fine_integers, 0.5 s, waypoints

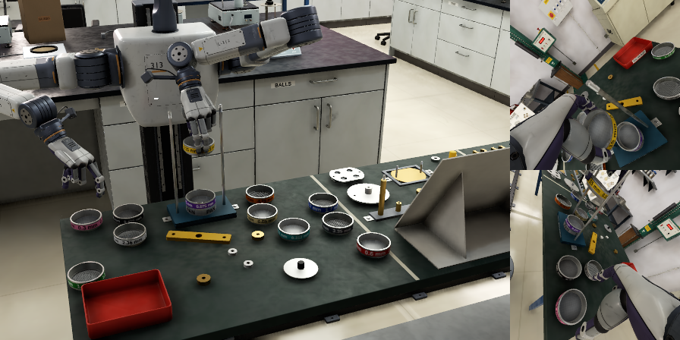R 366 -301 111, 7 -5 -100, 65 76 0, 94, tips 15 -9 124, 23 98 127, 6 103 125, -10 40 66, -22 39 59. L 407 -1 214, 0 9 -100, -100 -2 0, 73, tips 15 -3 125, 23 -91 126, 6 -92 125, -10 -43 56, -22 -42 51. Base. Camera 1772 -300 800, -85 29 -43, 32 95 -1
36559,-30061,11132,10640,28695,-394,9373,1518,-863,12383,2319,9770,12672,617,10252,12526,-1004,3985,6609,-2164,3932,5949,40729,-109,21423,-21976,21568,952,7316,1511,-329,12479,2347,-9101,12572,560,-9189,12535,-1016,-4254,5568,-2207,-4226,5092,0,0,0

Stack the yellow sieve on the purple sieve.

36284,-30516,7963,10511,28689,-475,9384,1515,-894,12389,2342,10151,12541,614,10318,12519,-1008,3977,6609,-2143,3935,5955,40716,-59,13080,-21975,21559,958,5821,1578,-2264,12417,2257,-8227,12608,600,-8118,12437,-1064,-4208,5622,-2141,-4142,5151,-2,0,1
